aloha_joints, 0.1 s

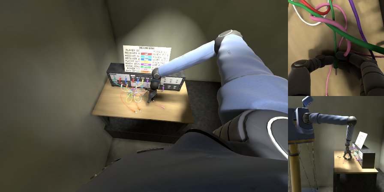R joints 88 46 -126 108 -49 -15 -164, 657 -280 6, 8 4 -100, 66 -75 3, 5, tips 0 -16 158, 15 9 160, -15 15 159. Torso joints 905. Head -19 53. Camera 126 -13 854, 57 -20 -80, -32 -95 1
[1.531, 0.802, -2.203, 1.885, -0.857, -0.266, -2.859, 0.03, 0.000, -0.016, 0.158, 0.015, 0.009, 0.160, -0.015, 0.015, 0.159, 0.905, -0.330, 0.925]

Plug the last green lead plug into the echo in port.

[1.534, 0.804, -2.202, 1.890, -0.861, -0.266, -2.856, 0.00, 0.000, -0.002, 0.150, 0.015, -0.004, 0.153, -0.015, 0.003, 0.154, 0.905, -0.328, 0.923]
